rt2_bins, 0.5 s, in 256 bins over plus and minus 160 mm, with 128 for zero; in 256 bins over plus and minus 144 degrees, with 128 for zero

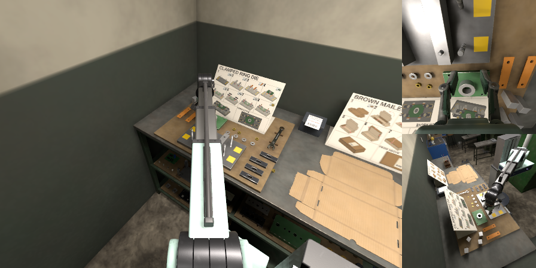R 466 -609 105, 0 1 -100, 100 -1 0, 48. Base. Camera 1 102 792, 41 -59 -70, -83 -56 0

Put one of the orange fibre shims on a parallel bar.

0 199 99 106 128 128 128 128 128 128 128
